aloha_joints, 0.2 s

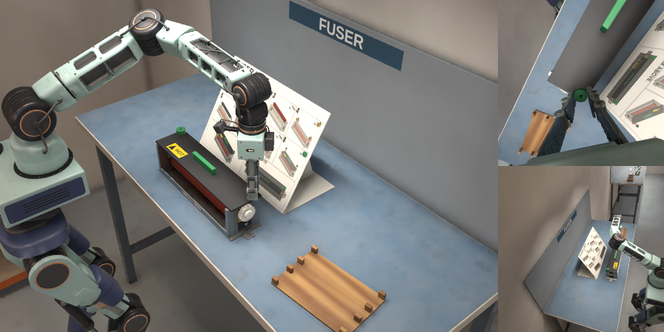R joints 2 67 -80 87 66 83 136, 421 -391 128, 0 1 -100, 67 74 1, 26. Torso joints 388. Base. Camera -201 -1255 1013, 46 65 -61, 81 -59 -2
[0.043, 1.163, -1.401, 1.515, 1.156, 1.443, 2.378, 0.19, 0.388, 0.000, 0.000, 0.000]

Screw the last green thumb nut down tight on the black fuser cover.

[0.045, 1.207, -1.451, 1.507, 1.193, 1.487, 2.813, 0.26, 0.388, 0.000, 0.000, 0.000]
